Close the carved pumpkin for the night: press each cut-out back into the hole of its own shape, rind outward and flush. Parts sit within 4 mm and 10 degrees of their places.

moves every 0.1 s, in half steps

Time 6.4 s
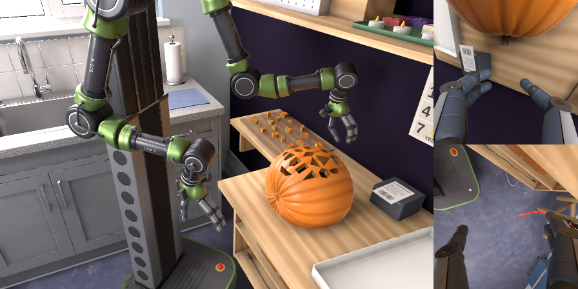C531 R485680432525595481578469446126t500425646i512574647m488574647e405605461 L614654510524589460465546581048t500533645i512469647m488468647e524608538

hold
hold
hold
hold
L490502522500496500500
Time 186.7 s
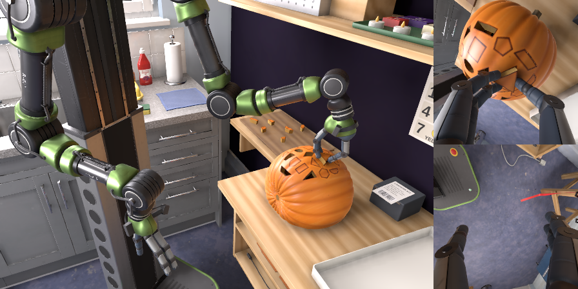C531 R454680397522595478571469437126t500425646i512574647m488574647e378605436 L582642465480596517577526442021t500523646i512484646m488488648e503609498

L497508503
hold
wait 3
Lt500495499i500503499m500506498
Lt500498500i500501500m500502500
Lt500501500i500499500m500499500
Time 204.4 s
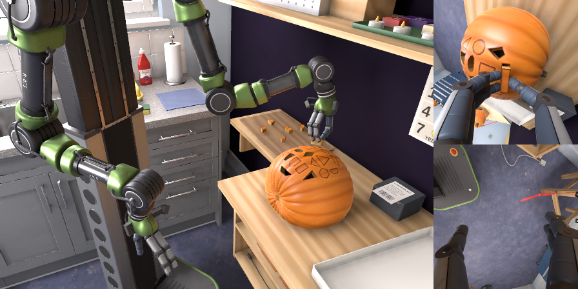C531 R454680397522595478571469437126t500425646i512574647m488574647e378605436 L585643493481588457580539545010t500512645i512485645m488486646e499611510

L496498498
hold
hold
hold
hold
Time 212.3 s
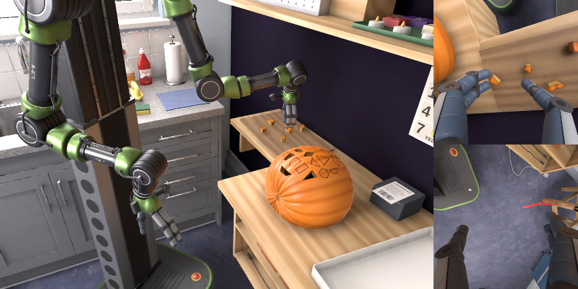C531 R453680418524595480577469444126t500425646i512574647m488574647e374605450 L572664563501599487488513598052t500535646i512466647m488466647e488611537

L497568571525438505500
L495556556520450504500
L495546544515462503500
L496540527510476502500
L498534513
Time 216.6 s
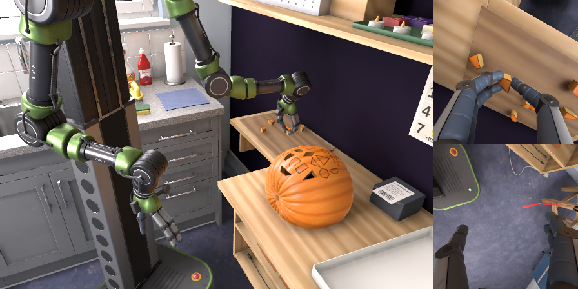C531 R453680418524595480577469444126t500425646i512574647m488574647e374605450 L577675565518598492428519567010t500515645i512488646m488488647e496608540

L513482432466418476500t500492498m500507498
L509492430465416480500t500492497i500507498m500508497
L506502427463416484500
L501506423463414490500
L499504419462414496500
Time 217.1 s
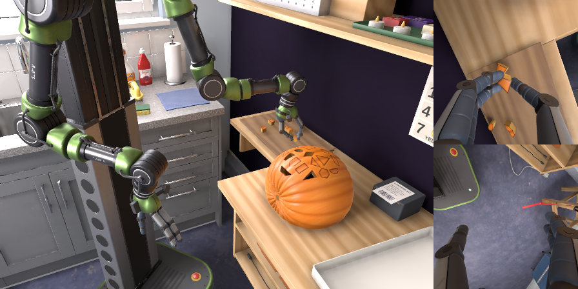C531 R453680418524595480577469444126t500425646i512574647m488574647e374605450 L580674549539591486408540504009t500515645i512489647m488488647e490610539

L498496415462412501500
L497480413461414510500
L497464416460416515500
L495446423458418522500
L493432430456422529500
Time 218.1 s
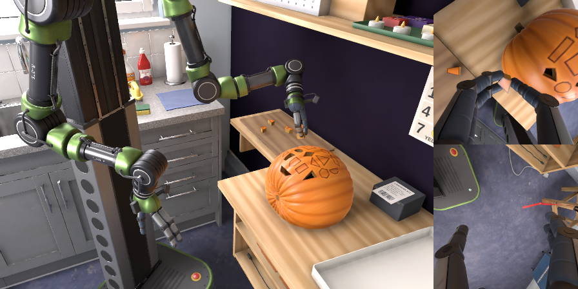C531 R453680418524595480577469444126t500425646i512574647m488574647e374605450 L576649517521592467467475409009t500515645i512489647m488488647e486612537

L478438434452450549500
L480452433458458546500
L482464439464468541500
L487486451475480526500
L493508464486490514500
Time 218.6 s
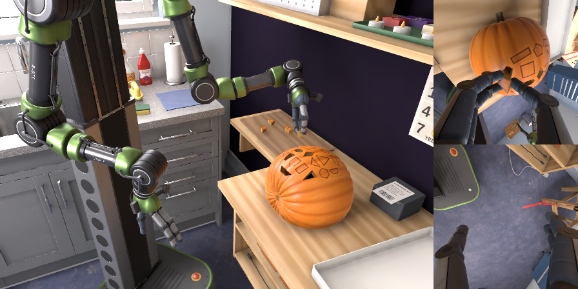C531 R453680418524595480577469444126t500425646i512574647m488574647e374605450 L572641503506585447503447415009t500515645i512489647m488488647e484612536

L497516479
L498514488
hold
hold
hold
L500506497500498497500
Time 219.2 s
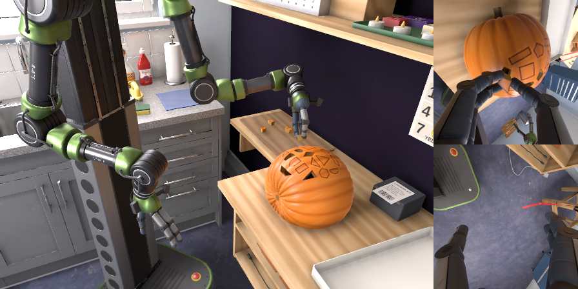C531 R453680418524595480577469444126t500425646i512574647m488574647e374605450 L572644501505584446505445416009t500515645i512489647m488488647e483612535

L502514493502498496500
L501516489502498496500
L499514490
L499508493
hold
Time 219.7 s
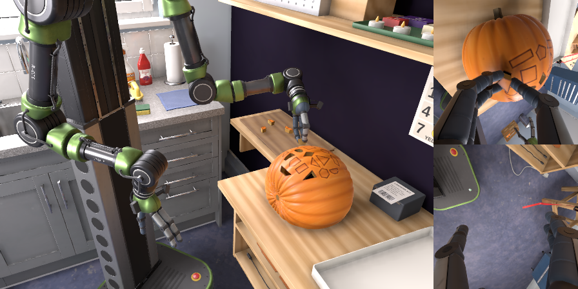C531 R453680418524595480577469444126t500425646i512574647m488574647e374605450 L573647499507584446504446416009t500515645i512489647m488488647e482612535

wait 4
L497500500
hold
L496506495501500502500
L498510491
L498512491
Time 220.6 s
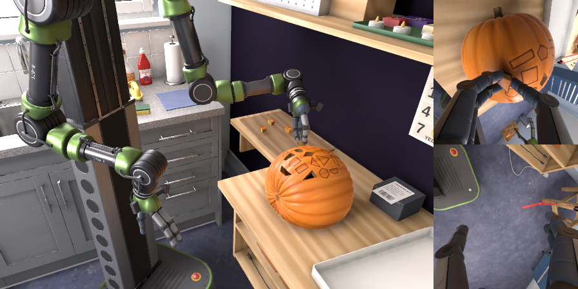C531 R453680418524595480577469444126t500425646i512574647m488574647e374605450 L573648498507584447505447416009t500515645i512489647m488488647e482612535

L499508493
hold
hold
hold
Lt500496499i500504499m500504499
Lt500499500i500501500m500501500
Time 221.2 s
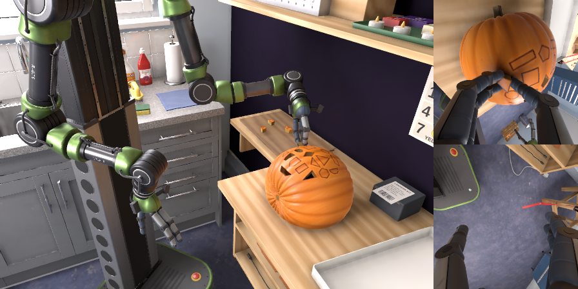C531 R453680418524595480577469444126t500425646i512574647m488574647e374605450 L573649498507584447505447416009t500515645i512488647m488488647e483612535

Lt500502500i500498500m500499500
Lt500503500i500497500m500497500
Lt500504500i500496500m500496500
Lt500504500i500496500m500496500
Lt500504500
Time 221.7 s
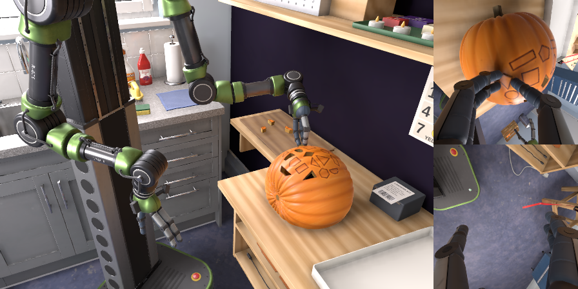C531 R453680418524595480577469444126t500425646i512574647m488574647e374605450 L573649498507584447505447416017t500518645i512484647m488484647e483612535

Lt500504500
hold
hold
L498494504
L496484511
L495486522t500498501i500498500m500498500
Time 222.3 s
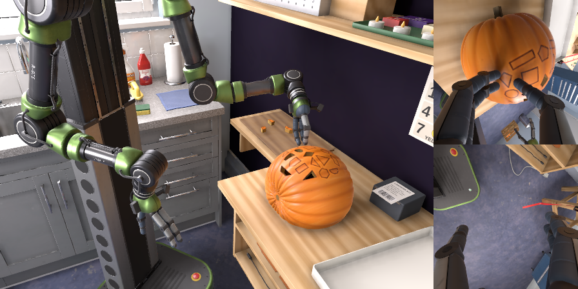C531 R453680418524595480577469444126t500425646i512574647m488574647e374605450 L573648499507584447505447416022t500522645i512483647m488483647e483612535

L492500533
L493516529
L495524512
L497524497
L499518490
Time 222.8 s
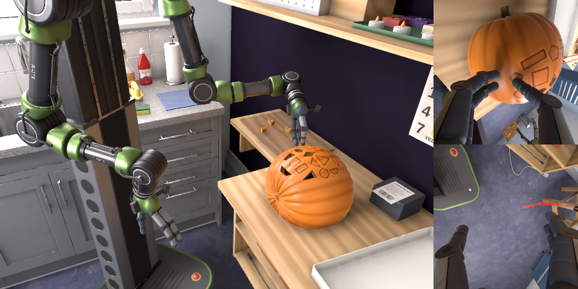C531 R453680418524595480577469444126t500425646i512574647m488574647e374605450 L572652502507584447505446416022t500520646i512481647m488481647e482612535

L499512490
Lt500501500m500500499
hold
hold
hold
L496488508t500506501i500496499m500495500
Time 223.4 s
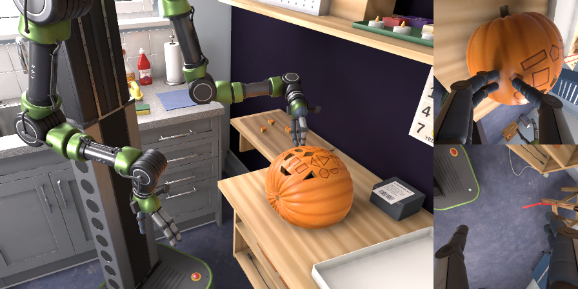C531 R453680419524595480577469444126t500425646i512574647m488574647e374605450 L572652502507584446505446416021t500519645i512481647m488481646e482612535

L499474524505500496500t500517501i500487500m500487501
L514478551516504481500t500522500i500482500m500482500
L529496575527510464500t500514500
L542518596541520449500t500506500
L548530609552528440500
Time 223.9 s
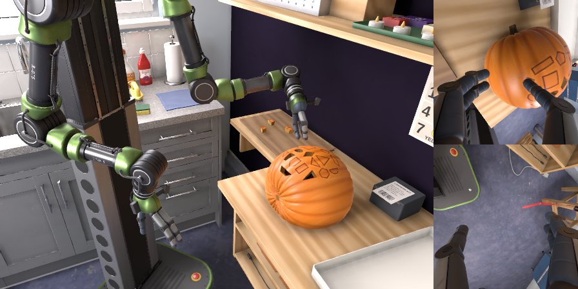C531 R453680418524595480577469444126t500425646i512574647m488574647e374605450 L577651513520588458491459409058t500539646i512464647m488464646e483612537

L542540611559536442500t500499500m500499500
L533546606561544445500
L516554596563552454500
L501560588563558460500
L488564584562562468500
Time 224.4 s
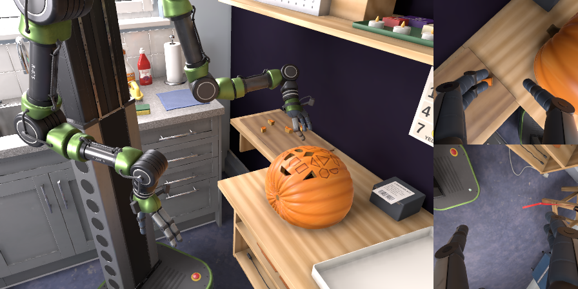C531 R453680418524595480577469444126t500425646i512574647m488574647e374605450 L584662537547587486453512413059t500539646i512463647m488463646e483612538

L479562583559566474500
L474554587558572479500
L473546589555576485500
L474530596555578490500
L475516597551578496500
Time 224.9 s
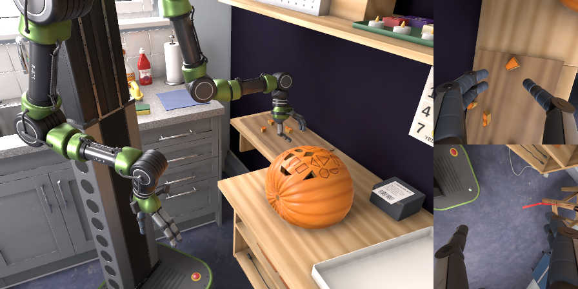C531 R453680418524595480577469444126t500425646i512574647m488574647e374605450 L580673557556583494422550463059t500538646i512463647m488463646e481612539

L478500600551578501500
L476490599549578508500
L472486597547578515500
L464486594545578522500
L452492585542578530500
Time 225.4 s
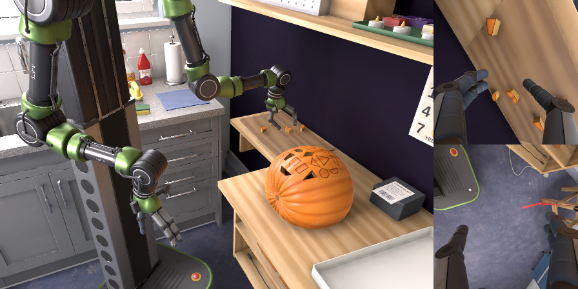C531 R453680418524595480577469444126t500425646i512574647m488574647e374605450 L574673579546588492417546532059t500538646i512463647m488463646e484612542

L440498580538576539500
L429504574532570544500
L422508566526564546500
L423510555519556544500
L431512543515546540500
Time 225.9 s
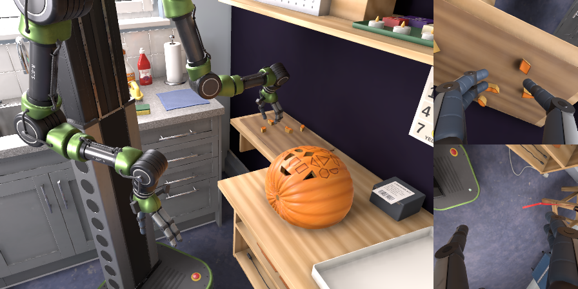C531 R453680418524595480577469444126t500425646i512574647m488574647e374605450 L558674595513599497439511578059t500538646i512463647m488463646e485611544

L452520527511528528500
L475528514504514515500
L491526505
L498518501
hold
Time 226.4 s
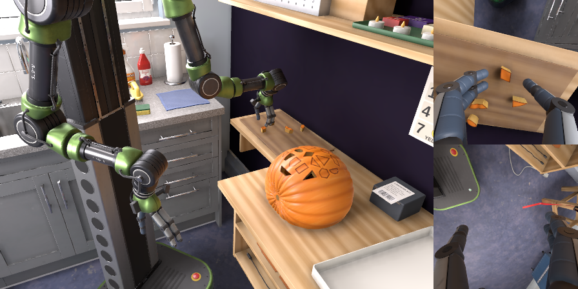C531 R453680418524595480577469444126t500425646i512574647m488574647e374605450 L552679599500600499449500586059t500538646i512463647m488463646e485611544

hold
hold
L499514498503502500500t500496500i500504500m500504500
L499528498t500495500i500505500m500505500
L499540498t500495500i500505500m500505500
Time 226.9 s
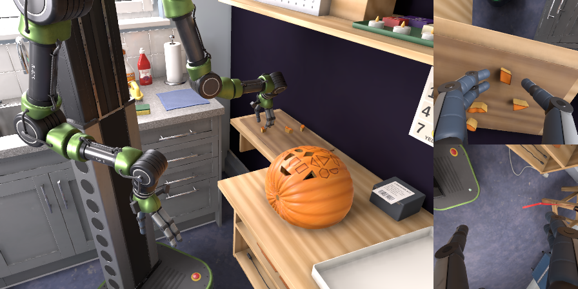C531 R453680418524595480577469444126t500425646i512574647m488574647e374605450 L552683599500600501450499586052t500535646i512466647m488466646e486611544

L497538500t500495500i500505500m500505500
L497532500t500495500i500505500m500505500
L497522500t500495500i500505500m500505500
L500512500t500495500i500505500m500505500
Lt500495500i500506500m500505500
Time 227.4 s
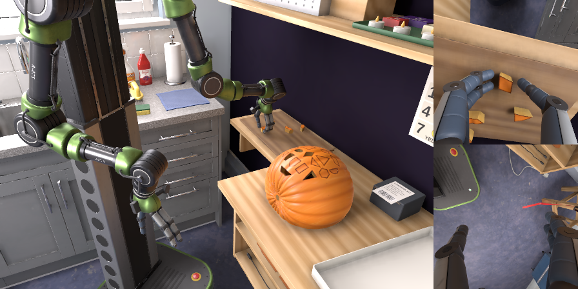C531 R453680418524595480577469444126t500425646i512574647m488574647e374605450 L552689599500600501450499586038t500528646i512473647m488473647e487611545

L499500498t500495500i500506500m500505500
Lt500495500i500506500m500505500
Lt500495500i500506500m500505500
Lt500495500i500506500m500505500
Lt500495500i500506500m500505500
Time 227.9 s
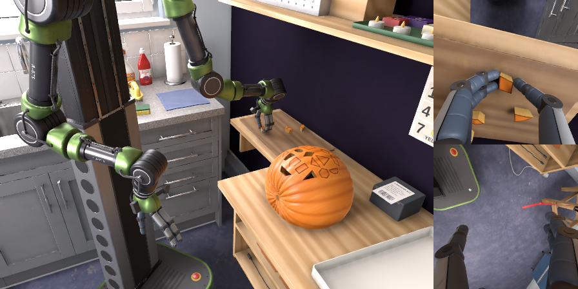C531 R453680418524595480577469444126t500425646i512574647m488574647e374605450 L552689599500600501450499586022t500520646i512482647m488480647e487611545

Lt500495500i500506500m500505500
Lt500499500i500501500m500505500
L497494500t500498499i500502499m500501500
L497488500t500494498i500505498m500503499
L497472500t500490496i500507497m500504498
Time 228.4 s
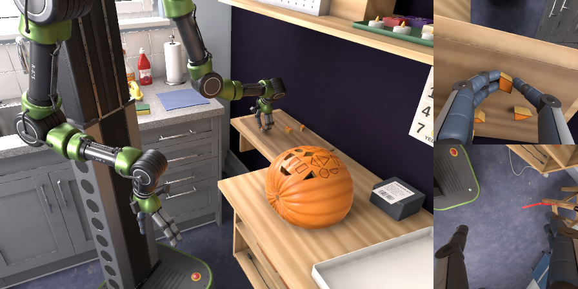C531 R453680418524595480577469444126t500425646i512574647m488574647e374605450 L552688599500600501450499586019t500519646i512483647m488482647e487611545

L497460500t500490496i500508497m500506497
L499454498t500491497m500507498
L497460500
L499474498i500509497m500507498
L497488500
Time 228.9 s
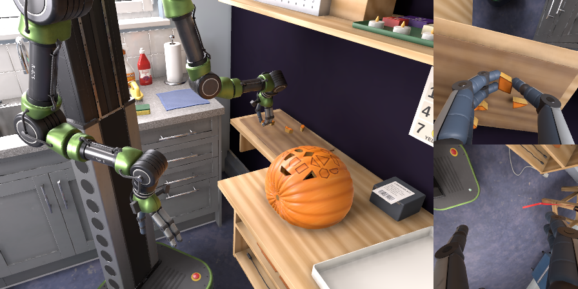C531 R453680418524595480577469444126t500425646i512574647m488574647e374605450 L552680599500600501449499586018t500518645i512483647m488482647e485611544

hold
hold
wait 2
L499496477498490494500
L501494455495476488500
L501490423492458481500
